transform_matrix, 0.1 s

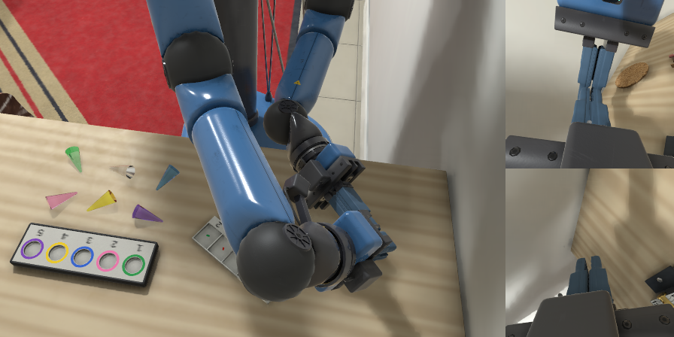R 701 -135 107, -3 76 -64, 3 -64 -76, 6. L 670 -137 108, 100 1 2, 2 -64 -76, 2. Camera 840 -395 635, -51 25 -82, 45 89 0
right matrix: 0.999 0.028 -0.026 0.701 0.038 -0.644 0.764 -0.135 0.005 -0.765 -0.644 0.107; gripper: 0.006
left matrix: -0.005 0.023 1.000 0.670 -0.765 -0.644 0.010 -0.137 0.644 -0.765 0.021 0.108; gripper: 0.002

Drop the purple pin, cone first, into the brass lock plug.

right matrix: 0.996 0.084 -0.015 0.706 0.065 -0.640 0.766 -0.138 0.054 -0.764 -0.643 0.107; gripper: 0.008
left matrix: 0.040 -0.002 0.999 0.665 -0.741 -0.671 0.029 -0.137 0.670 -0.741 -0.028 0.108; gripper: 0.005
